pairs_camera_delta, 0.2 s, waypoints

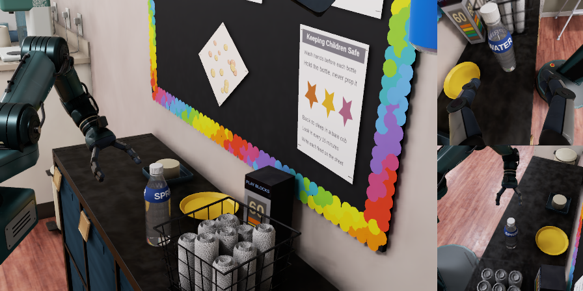R -257 57 1326, 57 77 -29, -75 34 -57, 95, tips 0 -55 122, 10 55 123, -10 55 123. Camera 709, 1 -93 -36

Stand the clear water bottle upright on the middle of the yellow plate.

position x=+4 y=+12 z=+1 rotation rx=-6.5 ry=-2.5 rz=-4.9 grip=+1 thumb thumb_x=+0 thumb_y=+0 thumb_z=+0 index index_x=+0 index_y=+0 index_z=-1 middle middle_x=+0 middle_y=+0 middle_z=-1
